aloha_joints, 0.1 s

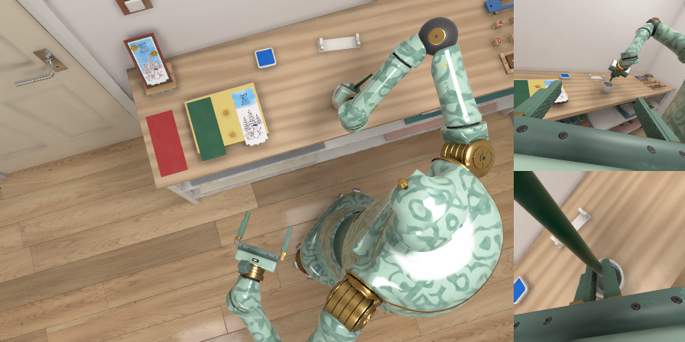R joints 122 34 -134 129 -149 116 -47, 424 -296 136, 28 -62 -73, -95 -25 -15, 11. L joints -12 48 27 137 -74 65 -67, 356 216 273, 37 -93 -7, -93 -37 5, 110. Torso joints 306. Base. Camera 338 272 1471, 11 -12 -99, -76 -65 -1
[-0.213, 0.830, 0.474, 2.384, -1.290, 1.129, -1.170, 1.00, 2.130, 0.602, -2.333, 2.254, -2.609, 2.031, -0.828, 0.10, 0.306, 0.000, 0.000, 0.000]

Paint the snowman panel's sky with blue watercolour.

[-0.214, 0.829, 0.474, 2.384, -1.289, 1.130, -1.171, 1.00, 2.147, 0.613, -2.335, 2.277, -2.605, 2.036, -0.827, 0.00, 0.306, 0.000, 0.000, 0.000]
